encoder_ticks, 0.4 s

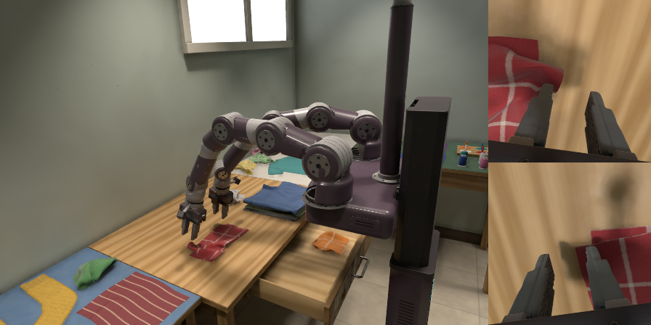R joints -23 75 10 53 -23 34 -46, 600 -14 840, 25 -13 -96, -97 2 -26, 36. L joints -3 72 3 73 -16 18 -72, 605 177 841, 25 7 -96, 97 0 26, 36. Torso joints 789. Base. Camera -198 959 1485, 53 -79 -32, -84 -54 -7
1786,2903,2157,2651,1782,2433,1521,36,2011,2867,2080,2881,1870,2252,1232,36,789,0,0,2048

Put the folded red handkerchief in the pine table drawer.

1797,2840,2179,2708,1833,2431,1584,48,2042,2828,2070,2911,1950,2302,1150,36,789,0,0,2048
